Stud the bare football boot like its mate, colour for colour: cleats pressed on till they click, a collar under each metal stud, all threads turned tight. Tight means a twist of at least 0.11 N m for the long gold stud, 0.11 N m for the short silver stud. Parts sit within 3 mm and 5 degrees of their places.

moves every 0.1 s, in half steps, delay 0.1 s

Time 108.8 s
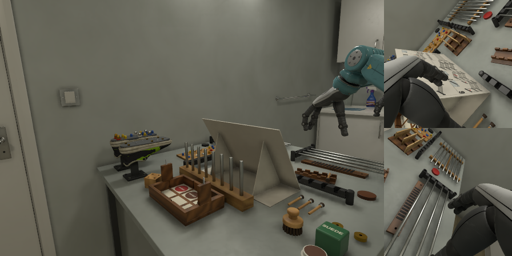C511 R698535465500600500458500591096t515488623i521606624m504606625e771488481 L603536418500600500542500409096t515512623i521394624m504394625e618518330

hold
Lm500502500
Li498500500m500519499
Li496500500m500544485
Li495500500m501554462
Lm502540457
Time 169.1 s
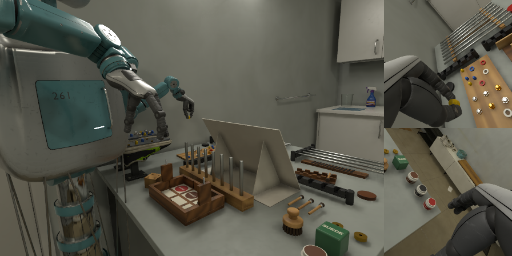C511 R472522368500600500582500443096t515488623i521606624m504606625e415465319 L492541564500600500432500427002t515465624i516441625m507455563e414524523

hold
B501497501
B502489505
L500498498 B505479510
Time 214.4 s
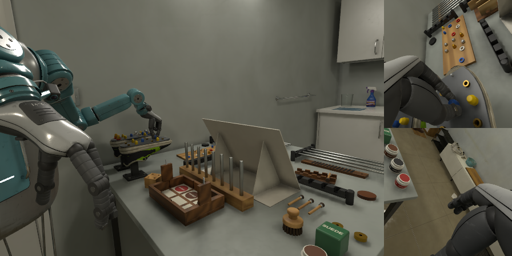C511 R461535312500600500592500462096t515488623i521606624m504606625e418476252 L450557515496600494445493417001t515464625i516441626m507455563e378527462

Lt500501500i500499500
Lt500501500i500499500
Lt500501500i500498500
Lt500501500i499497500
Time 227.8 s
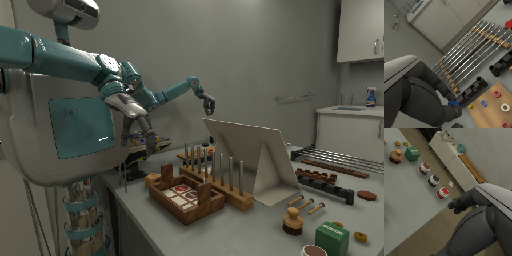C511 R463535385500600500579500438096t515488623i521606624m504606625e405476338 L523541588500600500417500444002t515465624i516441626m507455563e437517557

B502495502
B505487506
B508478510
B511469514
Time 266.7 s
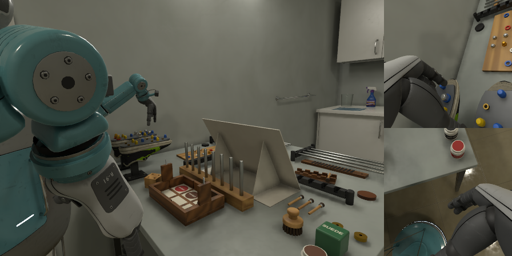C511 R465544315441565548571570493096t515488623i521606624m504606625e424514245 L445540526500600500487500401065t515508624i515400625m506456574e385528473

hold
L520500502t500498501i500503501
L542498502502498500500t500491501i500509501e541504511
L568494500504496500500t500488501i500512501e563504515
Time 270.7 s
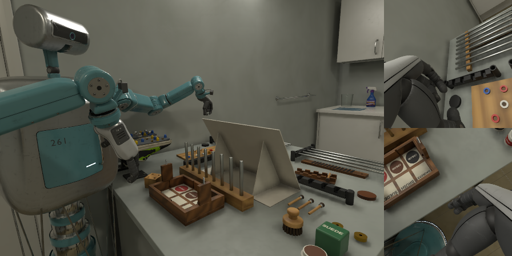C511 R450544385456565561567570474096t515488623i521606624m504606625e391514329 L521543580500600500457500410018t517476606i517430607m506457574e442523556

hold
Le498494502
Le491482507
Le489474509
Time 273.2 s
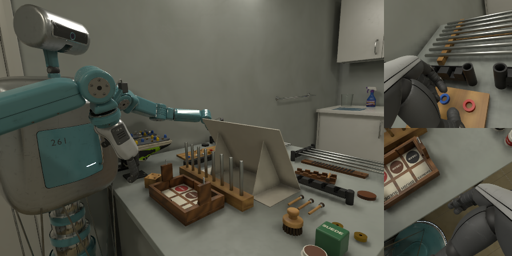C511 R450544386456565561567570474096t515488623i521606624m504606625e391514329 L542589588533594492478500402018t517476606i517430607m506457574e450532550

L515520507500498498500
hold
hold
hold
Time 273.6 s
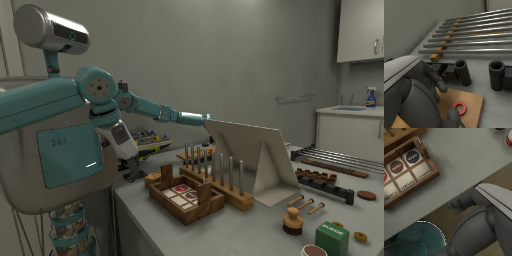C511 R450544386456565561567570474096t515488623i521606624m504606625e391514329 L546594589535593493480500402018t517476606i517430607m506457574e455533546

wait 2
L498504498
L498508496
L502516496
L506520498
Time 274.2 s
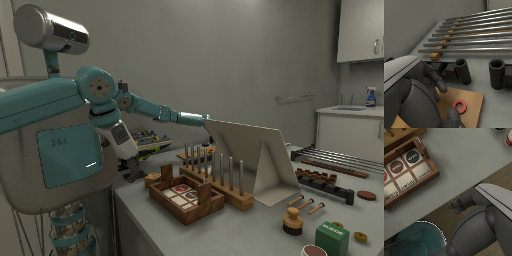C511 R450544386456565561567570474096t515488623i521606624m504606625e391514329 L545595589535593493480500402018t517476606i517430607m506457574e455534546

L508522497
L508522499
L508518499
L506514498
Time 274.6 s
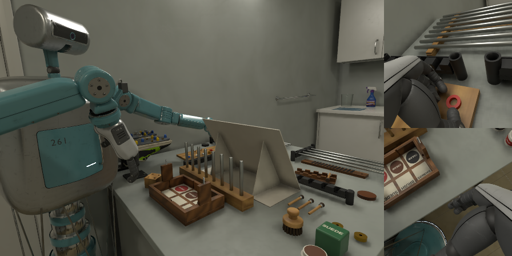C511 R450544386456565561567570474096t515488623i521606624m504606625e391514329 L547600588535593493480500402018t517476606i517430607m506457574e458536543

L504510498
L502508500
hold
hold
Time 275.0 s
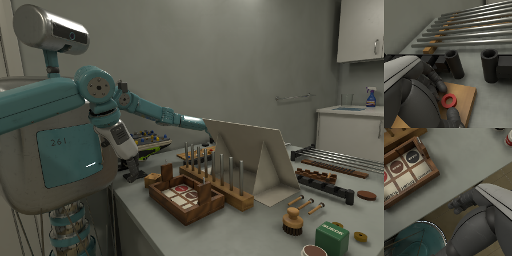C511 R449544386456565561567569474096t515488623i521606624m504606625e391514329 L548601588535593493480500402018t517476606i517430607m506457574e460537541

Lt500501501i500500501
Lt500496501i500504501
hold
Li500505500
Lt500497500i500505500
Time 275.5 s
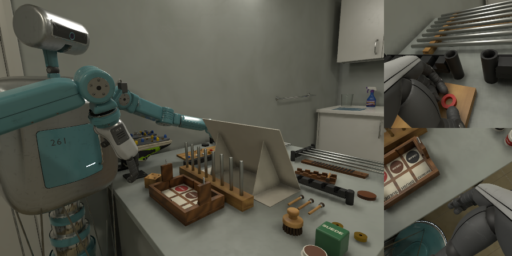C511 R449544386456565561567570474096t515488623i521606624m504606625e391514329 L548601588535593493480500402014t517474606i517433608m506457574e460537541

Li501505500
Lt500498500i501505500
Lt499501500i500501500
Lt500497499i501503498m500500498
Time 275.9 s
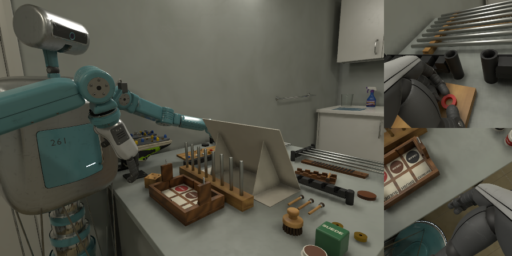C511 R449544386456565561567570474096t515488623i521606624m504606625e391514329 L548601588535593493480500402010t518472606i518438608m506457574e460537541

Lt500492497i501507496m500500497
Lt500490496i501510495m500500497
Lm500500497
Lt500489496i502512495m500500497
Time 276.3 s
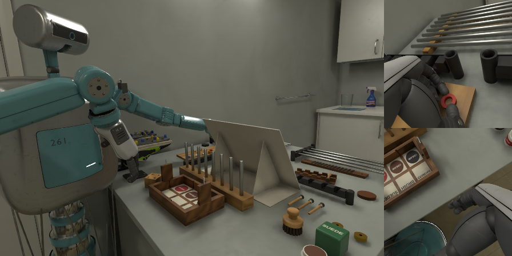C511 R449544386456565561567570474096t515488623i521606624m504606625e391514329 L548601588536593493480500402009t518471606i518437607m506456571e460537541

Lm500500497
Lm500500497
hold
Lm500500497
hold
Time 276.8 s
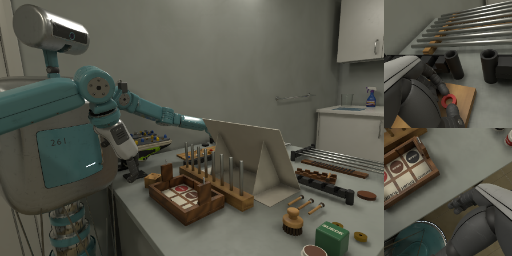C511 R449544386456565561567570474096t515488623i521606624m504606625e391514329 L548601588536593493480500402009t518470606i518437608m506456566e460537541

Lm500500497
L496504500
L494498500
L492490503m500499499
L492480503t500491496i502510495
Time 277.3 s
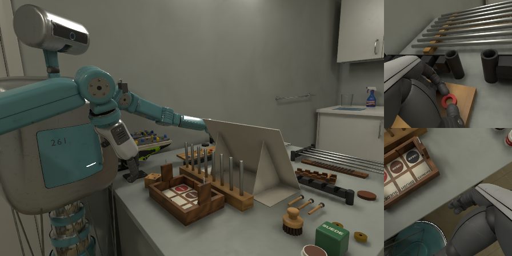C511 R450544386456565561567570474096t515488623i521606624m504606625e391514329 L547601588535593493480500402008t518470607i518437608m506456564e459537542

L492466501t499495497i501507497m500499499
L492454499500502502500t499496497i501506497e478470528
L484438497500502506500
L473424494503504512500
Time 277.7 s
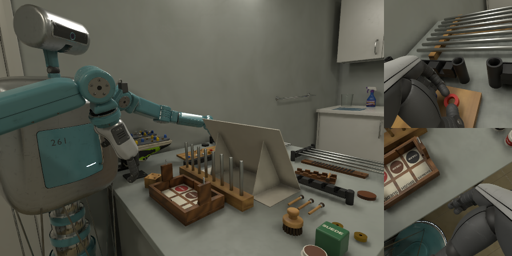C511 R450544386456565561567570474096t515488623i521606624m504606625e391514329 L546594588535593493480500402008t518470607i518438608m506455563e455533546

L465412495503508518500i501506497
L461408495504508522500t500495497i502507496
L461408495506508522500t500494497i502509496
L461410493506508524500t500493496i502510495
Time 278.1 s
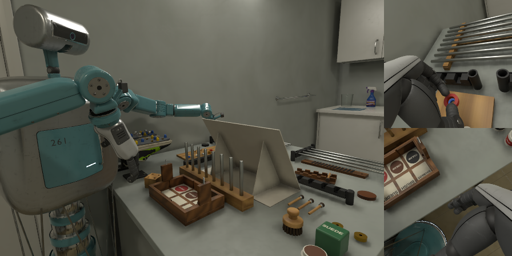C511 R450544386456565561567570474096t515488623i521606624m504606625e391514329 L539577587524597494475500403008t518470606i518438608m506455562e448527552

L459410493506510524500t500492496
L461410493506510522500t500491495i502512494e495476508
L463418495506508520500e499478506
L465428495505506518500t500489494i502513493e500482504
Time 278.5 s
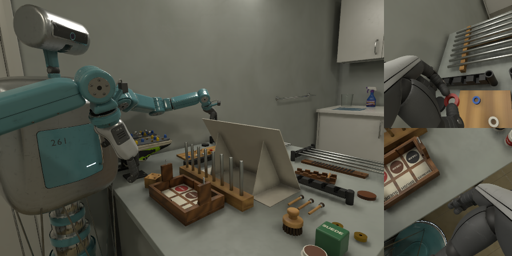C511 R450544386456565561567570474096t515488623i521606624m504606625e391514329 L530558586509600497469500405008t518470607i519438608m506455562e446523555

L468448497e494492504
L472468496502500506500
L480486500
L494496500500500502500t500492496i501510495
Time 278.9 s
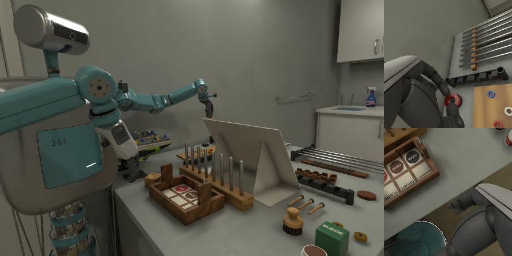C511 R450544386456565561567570474096t515488623i521606624m504606625e391514329 L523546585501600500466500406008t518470607i519438608m506455562e444521556

L500500500t499495497i500507497
hold
hold
hold
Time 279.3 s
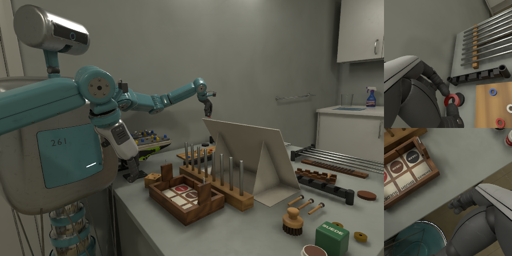C511 R450544386456565561567570474096t515488623i521606624m504606625e391514329 L522546585500600500466500406008t518470607i518438608m506455562e444521556

hold
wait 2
B501498501
L502500498 B505492504
B510483508
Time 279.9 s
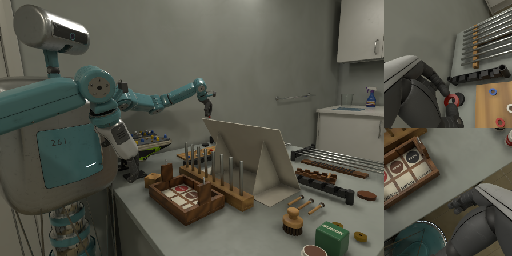C511 R450544386456565561567570474096t515488623i521606624m504606625e391514329 L521546585500600500467500406008t518470607i518438609m506455562e444521555

L500498496 B515474511
B519466515
B523459518
B527453521
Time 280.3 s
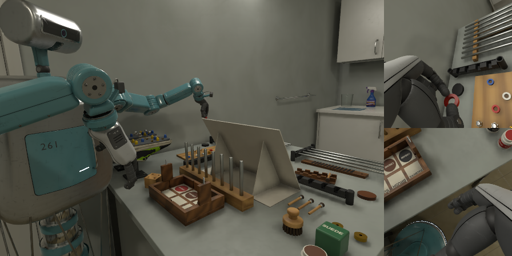C511 R450544375453565559568570477096t515488623i521606624m504606625e394514318 L514546576500600500470500405008t518470607i518438609m506455562e439521546

B530448524
B532445526
B534443526
B534442526
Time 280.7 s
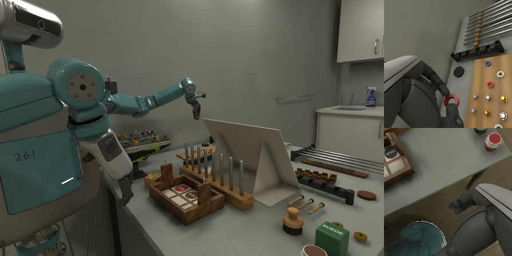C511 R453544354449565556570570482096t515488623i521606624m504606625e400514294 L502546560500600500477500403008t518470607i518438609m506455562e429521525

B534443526
B533444526
B531447525
B528452523
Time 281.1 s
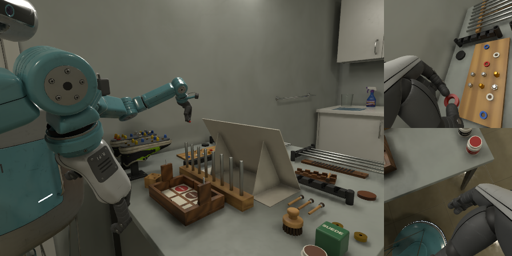C511 R458544332445565552571570488096t515488623i521606624m504606625e410514268 L490546541500600500485500401008t518470607i518438609m506455562e420521501

B525457520
B521464516
B516471513
L500502502 B511479509
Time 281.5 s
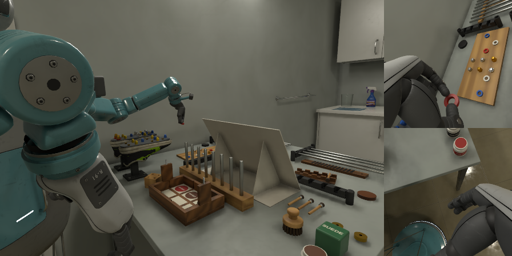C511 R462544316442565548571570492096t515488623i521606624m504606625e419514249 L482546527500600500491500400008t518470607i518438609m506455562e415521481

B507488506
hold
hold
hold
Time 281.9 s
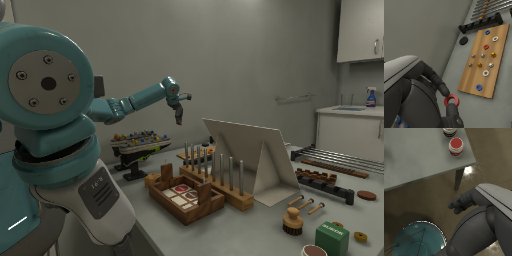C511 R463544313441565548571570493096t515488623i521606624m504606625e422514243 L480546524500600500492500400008t518470607i518438609m506455562e413521475

hold
hold
hold
hold
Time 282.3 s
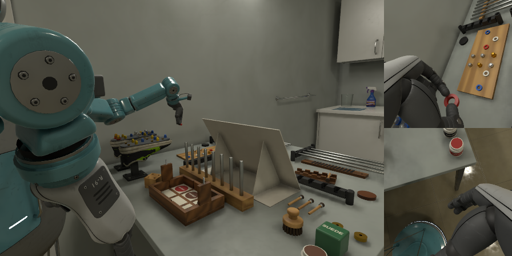C511 R463544313441565548571570493096t515488623i521606624m504606625e422514243 L480546524500600500492500400008t518470607i518438609m506455562e413521476

L477498492
L454496482500502498500
L427492472499504492500
L413486467499506486500t500495497i501508496
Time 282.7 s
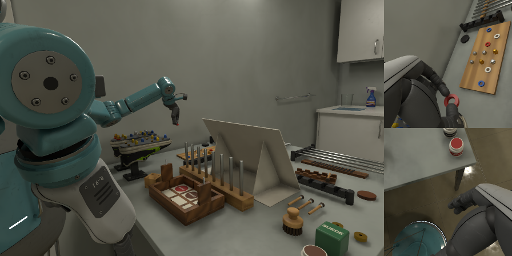C511 R463544313441565548571570493096t515488623i521606624m504606625e422514243 L474545522501600500491500400008t518470607i518438609m506455562e409523475

L401482462497508484500t501493497i502509496e404546476
L396482460497510484500t501492496i502510495e403548466
L394482459497512482500t500491495i502511494e408548457
L394482459495512482500t500490495i502512494e416548451
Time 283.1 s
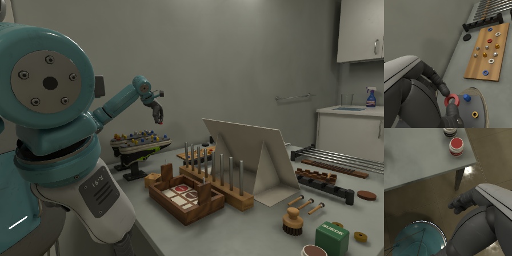C511 R463544313441565548571570493096t515488623i521606624m504606625e422514243 L454542514513599499485501401008t518470607i518438609m506455562e389533470

L392484461495510482500t501488494i503513493e423546444
L392490461495510482500e427542438
L394506461495512482500i502513493e413532425
L401522462495512482500e421534416
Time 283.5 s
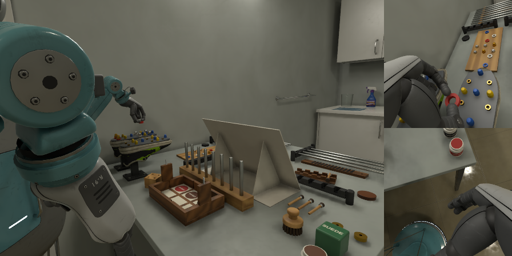C511 R463544313441565547571570493096t515488623i521606624m504606625e422514243 L432539505526596495478501402008t518470607i520439609m506455562e373543459

L423546470495508486500
L448568480495506490500
L473568488e501554440
L485554493t500492495i501509495e511542459
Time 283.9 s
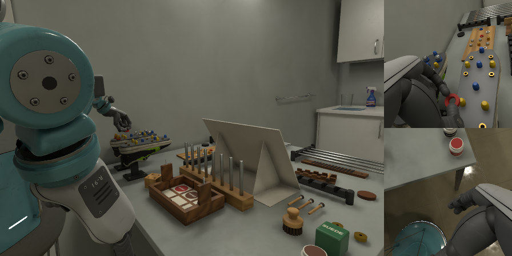C511 R463544313441565548571570493096t515488623i521606624m504606625e422514243 L418549500534594490472500404008t518470607i518439609m506455562e361552442

L494532499500500500500t500491495i501510495
L498512500t500494497i501507497
Lt500495497
hold
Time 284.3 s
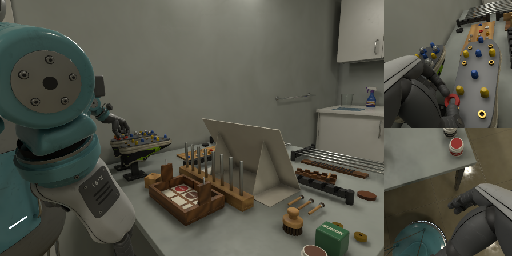C511 R463544313441565547571570493096t515488623i521606624m504606625e422514243 L417555499534593490472500404008t518470607i518438609m506455562e362558436

hold
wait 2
L498500502
hold
hold
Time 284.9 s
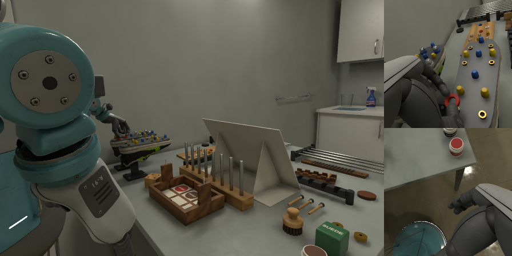C511 R463544313441565548571570493096t515488623i521606624m504606625e422514243 L417555499534593490472500404008t518470607i518438609m506455562e362558436

hold
L500512502501500512500
L500524502502500522500
L500524500501500518500
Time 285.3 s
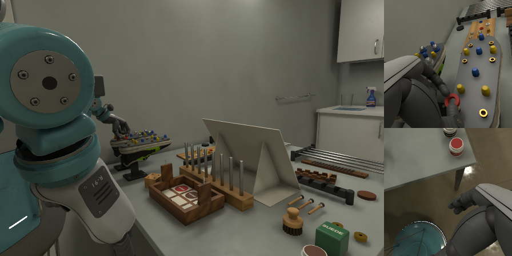C511 R463544313441565548571570493096t515488623i521606624m504606625e422514243 L417557500529595491472499404008t518470607i518438609m506455562e362557436

L500518500
L500514500
L500512500
L500508500
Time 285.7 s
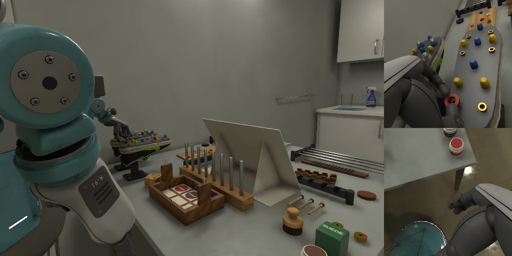C511 R463544313441565548571570493096t515488623i521606624m504606625e422514243 L417560500524597491472498404008t518470607i518438609m506455562e362557436

L500506500
L500508500
L500506500
L500504500
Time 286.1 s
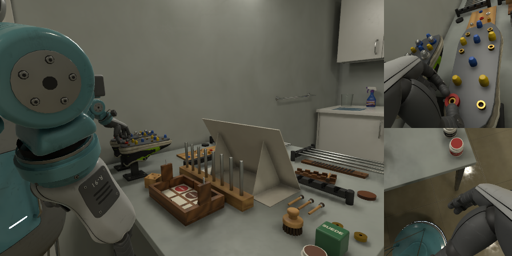C511 R463544313441565548571570493096t515488623i521606624m504606625e422514243 L417562499524597491472498404008t518470607i518438609m506455562e362558435

hold
Lt500494496
Lt500493496i501508496
Lt500492495i501510495
Lt500491495
Lt500489494i502512494
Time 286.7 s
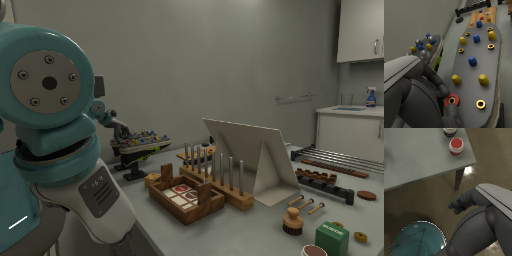C511 R463544313441565548571570493096t515488623i521606624m504606625e422514243 L417562499524597491472498404008t518470607i518438609m506455562e362558435

Lt500495497i501506497
Lt501500500i500501500
Lt500501500i500499500
Lt500502500i500498500
Lt500503500i500497500
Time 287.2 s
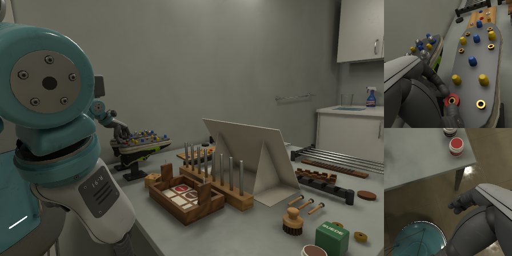C511 R463544313441565548571570493096t515488623i521606624m504606625e422514243 L416562499524597491472498404009t518470607i518438609m506455562e362558435

Lt499503500i499497500
Lt499505500i499494500m500501504
Lt499503499i499495499m500501506
Li500497499m500500506
